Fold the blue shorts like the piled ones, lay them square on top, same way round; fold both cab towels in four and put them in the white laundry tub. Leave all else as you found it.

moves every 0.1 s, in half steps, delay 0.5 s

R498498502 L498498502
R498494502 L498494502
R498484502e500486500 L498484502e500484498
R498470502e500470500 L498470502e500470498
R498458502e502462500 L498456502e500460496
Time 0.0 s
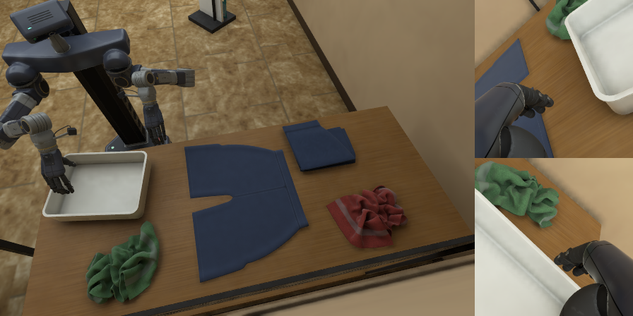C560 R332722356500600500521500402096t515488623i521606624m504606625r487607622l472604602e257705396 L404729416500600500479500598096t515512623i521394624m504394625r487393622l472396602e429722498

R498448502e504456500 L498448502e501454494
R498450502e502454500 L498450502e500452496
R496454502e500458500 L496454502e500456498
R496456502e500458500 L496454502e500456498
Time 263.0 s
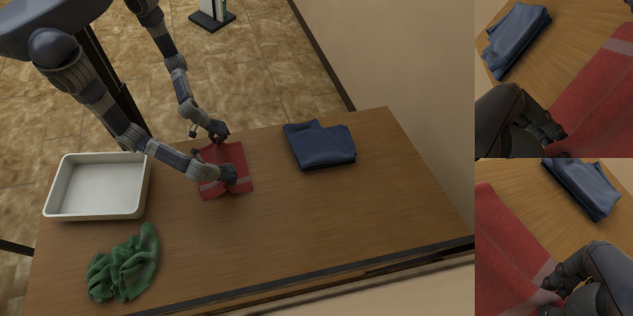C560 R484747368500600500587500548005t515533624i526552626m503554625r487548622l472549609e395697387 L474747416500600500400500508005t515474624i522453624m503453625r487453622l472412610e423698493

R498440500 L498440502500500498500
R498440500502500498500 L496440502498502496500
R498438500502500496500 L496440502499502494500
R496438500502500494500 L496440502501500494500
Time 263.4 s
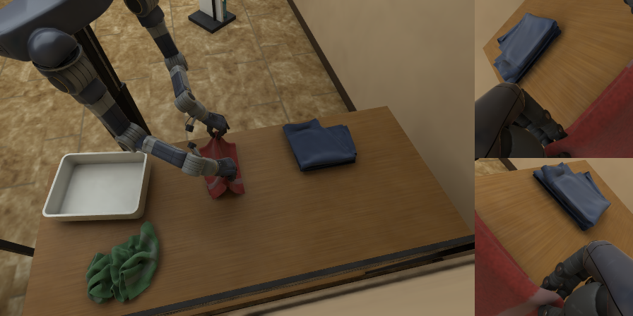C560 R484736368502600501587498548005t515533624i526552626m503554625r487548622l472549609e395696387 L474736415502600500400502508005t515473624i522453624m503453625r487453622l472412610e424697493

R494438499502500494500 L494438499500500496500e533488485
R494438499502500496500 L494438499500500496500e536486483
R496438500504498496500 L496438502501500494500e532486483
R496438502504500494500 L494438501501500494500
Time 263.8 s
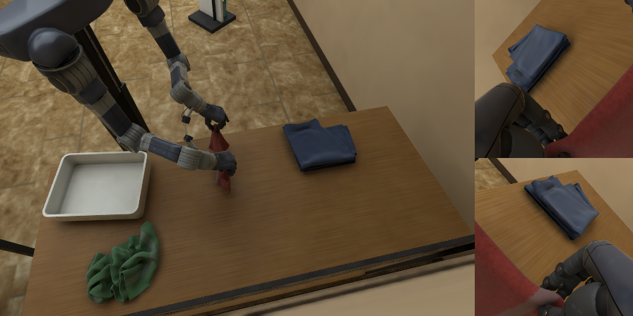C560 R484723368504600502587495548005t516533624i526552626m503554625r487548622l472549609e397696385 L474723415505600500400505508005t515473624i522453625m503453625r487453622l472412610e427697491

R494438501502500494500 L494438501501500494500
R496446502 L494446501498500496500
R498470500m501491496 L496470502
hold
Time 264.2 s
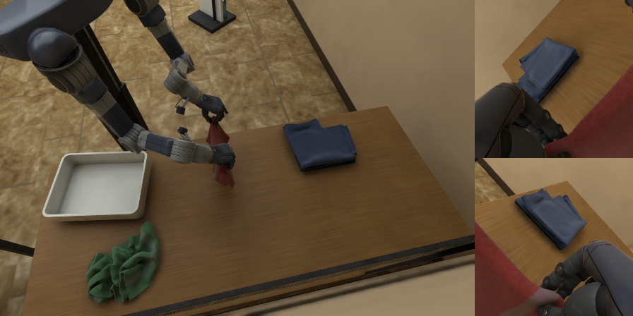C560 R483707367508600504587491548005t516533624i526552626m503554625r487548622l472549609e400694384 L474707415509600499401509509005t515473624i522453625m503453626r487453622l472412610e433694488

R498500502i494484493
hold
R498498502500500498500
hold
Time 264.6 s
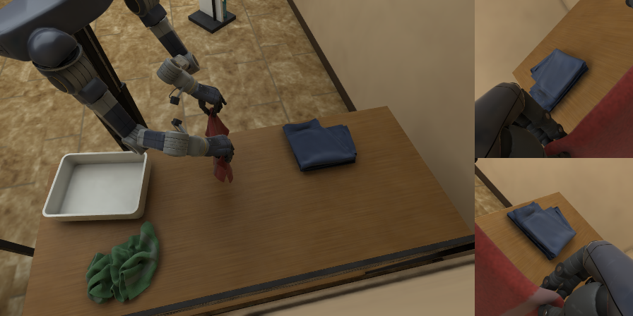C560 R483694367512599506587487548005t516533624i526553626m503554625r487548622l472549609e404692381 L473694415514599499401514509005t515473624i522453625m503453626r487453622l472412610e439691483

L498498504
hold
hold
hold
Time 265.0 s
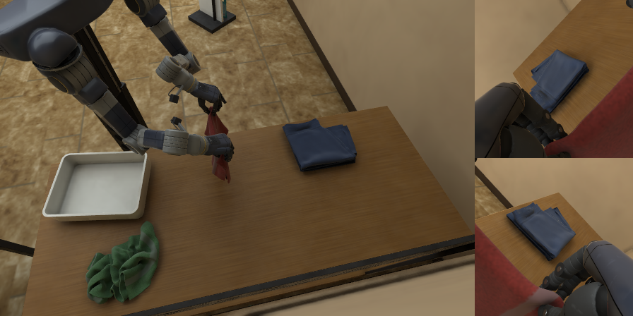C560 R483693367512599506587487548005t516533624i526553626m503554626r487548622l472549609e405692381 L473693415513599499401513509005t515473624i522453625m503453626r487453622l472412610e439691482

hold
hold
hold
B499500495
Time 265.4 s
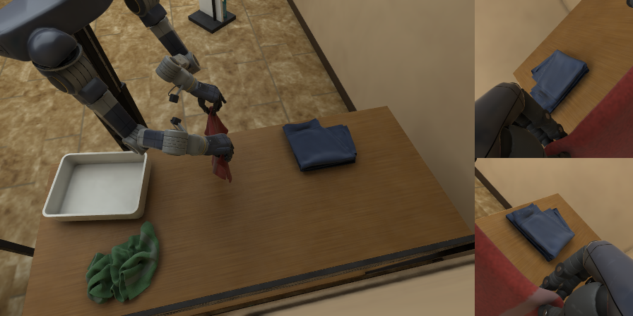C560 R483693367512599507587486548005t516533624i526553626m503554626r487548622l472549609e405692381 L473693415513599499401513509005t515473624i522453625m503453626r487453622l472412610e439691483

B496501487
B493502479
L496498504500500498500 B491502472
B489502464
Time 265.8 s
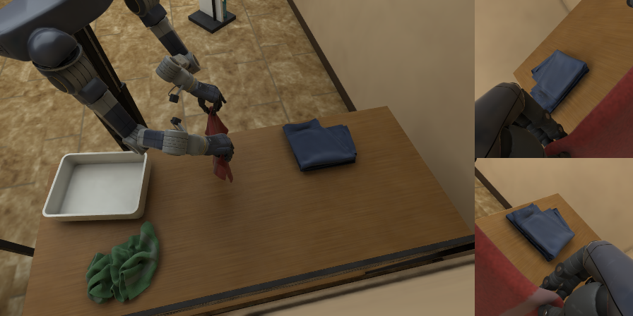C560 R483693367512599507587486548005t516533624i526553626m503554626r487548622l472549609e405692381 L473693415513599499401513509005t515473624i522453625m503453626r487453622l472412610e439691483

B487503457
Rt503528489 B485504450
B484505444
B482505438
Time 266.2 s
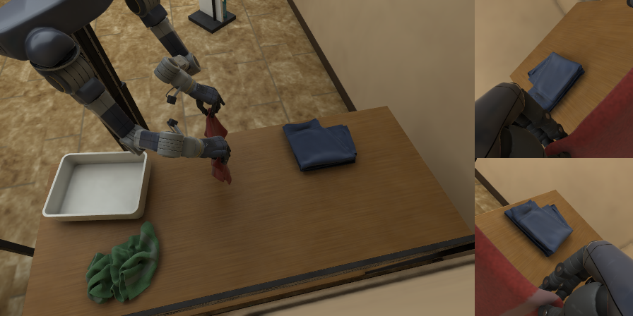C560 R479694364512599506588486545005t515533624i526553626m503554626r487548622l472549609e401692381 L471693412513599498402513512005t516473624i522453625m503453626r487453622l472412610e439691481

R498498504500500500500 L498498504 B480505433
B479505429
B478506426
Ri494484493 B477507423
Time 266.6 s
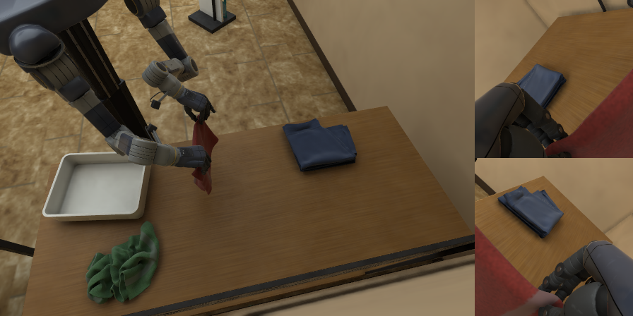C560 R461693354513599504593486533005t515533624i526553626m503554626r487548622l472549609e386692381 L459693403514599496404514525005t516473624i522453625m503453626r487453622l472412610e437691475

B476507421
B476506420
Ri493485494 B476506420
B477507421
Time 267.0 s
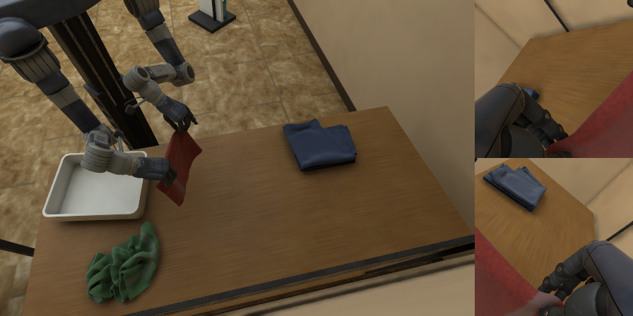C560 R432693343514599502598486513005t514533624i526552626m503554626r487548622l472549609e364692385 L440693391513599494411514544005t517473624i522453625m503453626r487453622l472412610e434691466

Ri493484493 Lt500474491 B477507422
Rt505529489i495482493m501489496 B477506424
B478506428
Rt506530489 B480506432
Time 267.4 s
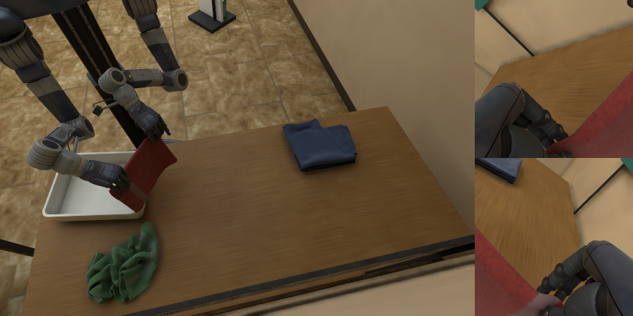C560 R400693338514599499599486492005t514533624i527551626m503555626r487548622l472549609e340692395 L418693384511599491423514562005t517473624i522453625m503453625r487453622l472412610e427691457

Ri499481492m502490495 B481505436
R502498500 B483504441
Rm502489495 B485504447
B486504454
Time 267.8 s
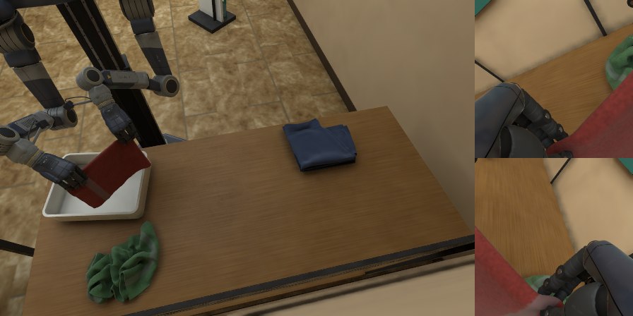C560 R358693342513599495593486465005t512533624i524552626m503554626r487548622l472549609e318692411 L389693381508599489443514581004t518473624i523453625m503453625r487453622l472412610e418691450

Rt507531488 B488503461
B490502468
B493501476
B495501484
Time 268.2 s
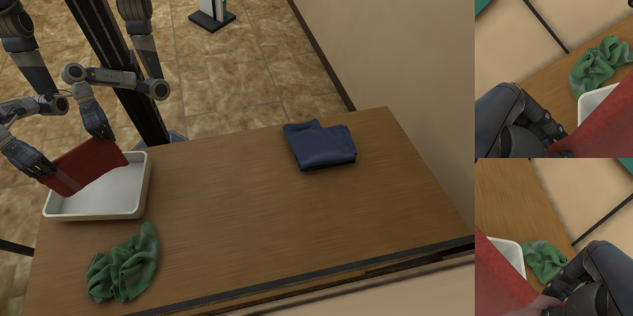C560 R330693352512599493584486447005t511533625i520552626m503554627r487549622l472549609e304692427 L367693384506599487460514590004t519473624i523453625m503453625r487453622l472412610e410691446

B498501492
hold
hold
hold
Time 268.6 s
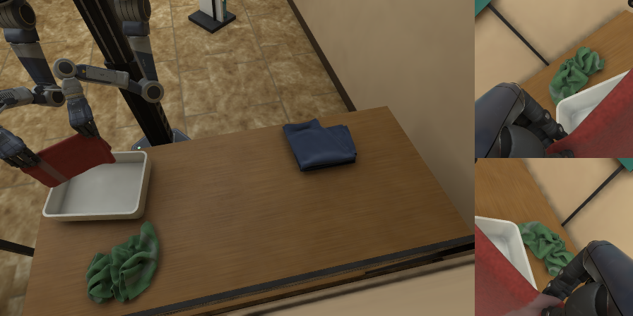C560 R313693362511599491577486437005t510533625i520552626m503554627r487549622l472549609e297692439 L354693388504599486472514595004t519472624i523453625m503454625r487453622l472412610e404691444

hold
hold
R500498504 L500498504
hold
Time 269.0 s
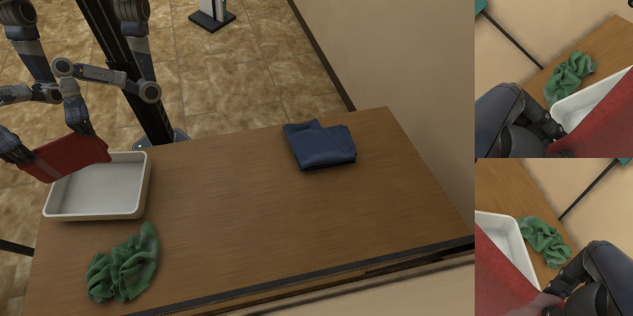C560 R309693364511599491575486435005t510533625i520552626m503554627r487549622l472549609e296692442 L351693389504599486475514596004t520473624i523453625m503454625r487453622l472412610e403691444

hold
hold
hold
hold
